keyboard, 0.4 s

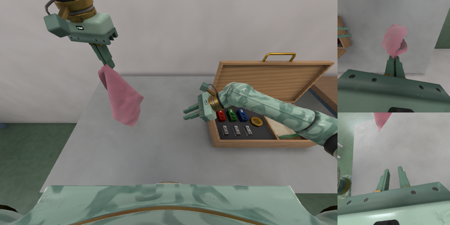R 80 417 287, -74 67 6, 7 -1 100, 24. L -187 198 329, 4 100 7, -97 2 25, 2. Base. Head 0 54. Camera 591, 0 81 58, 100 0 0

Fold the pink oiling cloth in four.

L> d1 r2 i5 e10 l2 x2
